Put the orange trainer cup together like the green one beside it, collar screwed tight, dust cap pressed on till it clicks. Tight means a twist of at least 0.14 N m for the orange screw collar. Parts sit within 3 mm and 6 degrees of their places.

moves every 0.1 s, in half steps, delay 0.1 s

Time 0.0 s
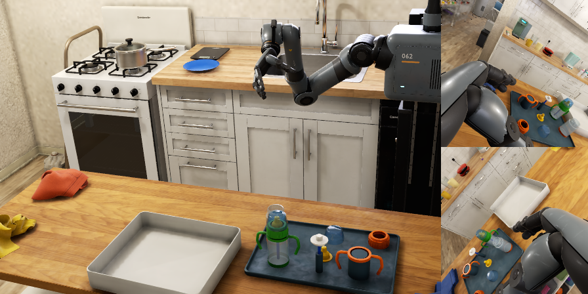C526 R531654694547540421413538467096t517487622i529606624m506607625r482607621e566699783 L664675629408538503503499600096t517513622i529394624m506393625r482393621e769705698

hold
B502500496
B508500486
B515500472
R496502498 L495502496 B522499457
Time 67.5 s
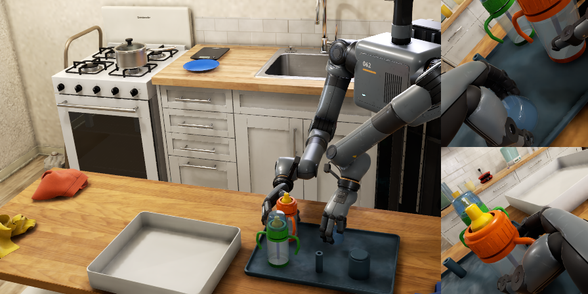C526 R528738614534542416407500462052t516512623i527580625m506581624r485577621e577722743 L564745607500600500558500581055t517491624i527420625m506420625r487460566e627629596

Rt504533493i501483498m499489498r498496500 Lt500501500i500505500m500499500
Ri501482498r498496499 Lt500489499i500505499m500506498r500500499
Ri501482497m499488498r498495499 Lt501475496i499510498m500512497r500500497
Ri501482497m499488498r498496500 Lt503463492i499516497m500517495
Ri501482497m499489498r498496500 Lr500500497
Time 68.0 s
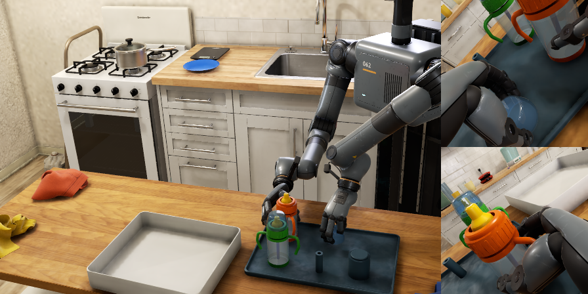C526 R528738614534542416407500462052t517512623i527580625m506581625r485577621e577722743 L564745607500600500558500581050t517489624i526423624m506422624r487460565e627629596

Ri501482497r498496500 Lt503463491i498519496m500519495r500500497
Ri501482497m499489497r498496499 Lm500519495r500500497
Ri501482497m499489497r498496499 Lr500500497
Ri501482497r498496500 L500492500r500500497
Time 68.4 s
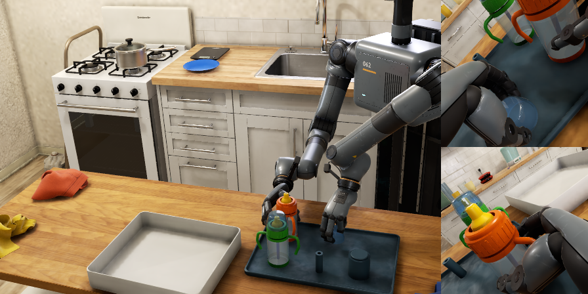C526 R528738614534542416407500462052t517512623i527580625m506581625r485577621e577722743 L564745607500600500558500581046t516487624i526425624m506424624r487460561e627629596

Ri501482497m499489498r498496500 L499468502
Ri501482497m499489498r498496500 L493442501
Ri501482497m499489498r498496500 L483420504500498500500t505463490m500517495r500499499
Ri501482497m499489498r498496500 L476410505500496500500
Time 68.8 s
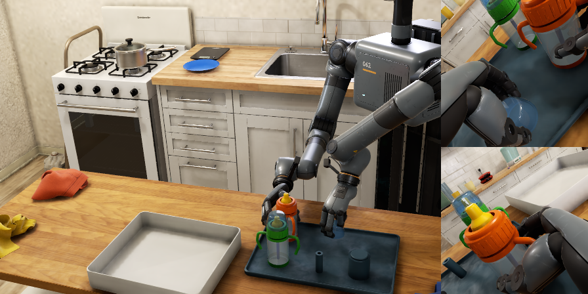C526 R528739614534542416407500462052t517512623i527580625m506581625r485577621e577722743 L563738607500600500558500581046t516487624i526426624m506424624r487460558e630625596

Ri501482497m499489498r498496499 L472406505500496500500e520452515
Ri501482497m499489498r498496499 L467402505500496500500r500499499
Ri501482497m499489498r498496499 L467400505500496500500
Ri501482497m499489498r498496500 L466402507501496498500
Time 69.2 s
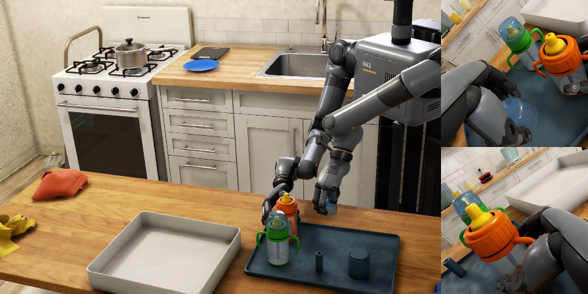C526 R528739614534542416407500462052t517512623i527580625m506581625r485577621e577722743 L557718608499600500556500583045t517487624i526425624m506424624r487459557e635615598

Ri501482497m499489498r498496500 L462408507501496498500
Ri501482497r498496500 L446422509500496500500
Ri501482497r498496500 L422446514500496500500
Ri501482497m499489497r498496499 L410478518500496500500
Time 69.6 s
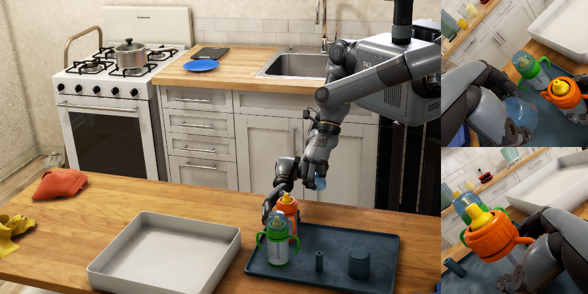C526 R529738614534542416407500462052t517512623i527580625m506581625r485577621e577722742 L549699609500600500553500585045t517487624i526425624m506424624r487458557e636610601

Ri501482497m499489497r498496499 L410508518500496500500
Ri501482497r498496499 L432532512
Ri501482497m499489498r498496500 L467550505499498502500e453522517
Ri501483497m499489498r498497500 L493550501
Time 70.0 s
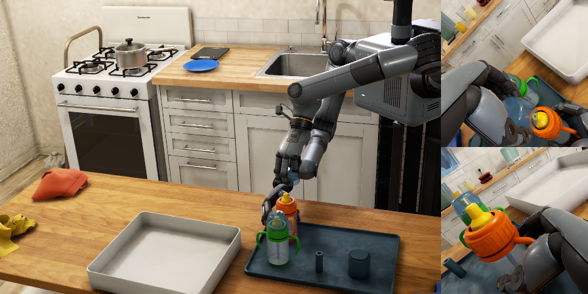C526 R528738614534542416407500462052t517512623i527580625m506581624r485576621e577722742 L531698613501600500551499586045t517487624i526425624m506424624r487458557e621613607

Ri501483497m499489498r498497500 L503528499
Ri501482497m499489498r498496500
Rt502534492i501482497r498496500
Ri501482497r498496499
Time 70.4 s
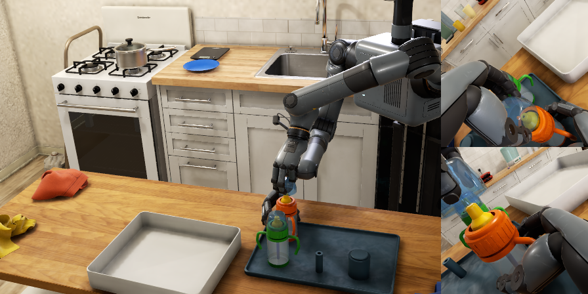C526 R528738614534542416407500462052t517512623i527580625m506581625r485577621e577722743 L530705613500600500550500586045t517487624i526425624m506424624r487458557e617615608

Ri501482497r498496499 L500500500
Ri501482497r498496499
Ri501482497r498496500 L499510502
Ri501482497r498496500 L498520504
